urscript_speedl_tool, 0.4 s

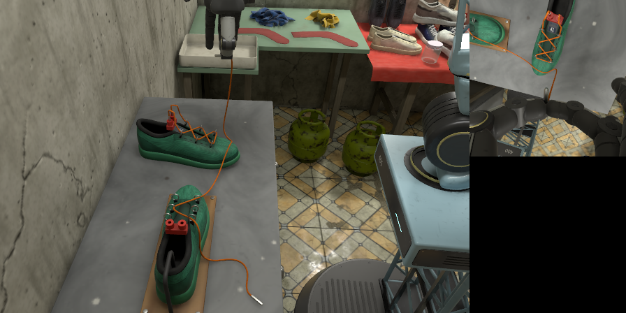R -20 407 849, -3 99 -11, -12 10 99, 0, tips 0 -14 158, 30 95 176, 0 7 160, -30 98 175. Camera 701, 1 65 76, 100 -1 0

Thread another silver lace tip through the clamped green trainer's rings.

speedl(in_tool([-0.071, -0.200, -0.182, 0.08, -0.03, -0.50]), a=5)
rq_move(254)
set_thumb([0.000, 0.000, 0.000])
set_index([0.000, 0.000, 0.000])
set_middle([0.000, 0.000, 0.000])
set_ring([0.000, 0.000, 0.000])
